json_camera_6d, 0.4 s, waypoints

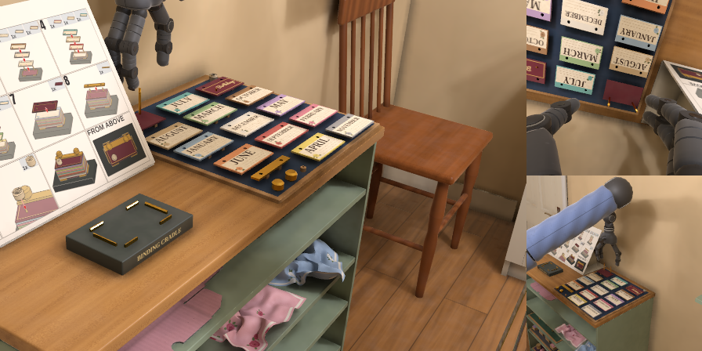R -212 -194 1257, -6 89 46, -37 41 -83, 108, tips 0 -69 177, 15 61 178, -15 61 178. Camera 1346, 7 -88 -46
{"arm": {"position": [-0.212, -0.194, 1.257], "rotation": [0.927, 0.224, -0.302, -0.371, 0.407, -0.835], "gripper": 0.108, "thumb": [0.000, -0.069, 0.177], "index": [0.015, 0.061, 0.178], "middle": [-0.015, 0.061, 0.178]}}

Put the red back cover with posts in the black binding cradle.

{"arm": {"position": [-0.234, -0.173, 1.256], "rotation": [0.927, 0.234, -0.295, -0.368, 0.404, -0.837], "gripper": 0.085, "thumb": [0.000, -0.056, 0.177], "index": [0.015, 0.050, 0.178], "middle": [-0.015, 0.050, 0.178]}}
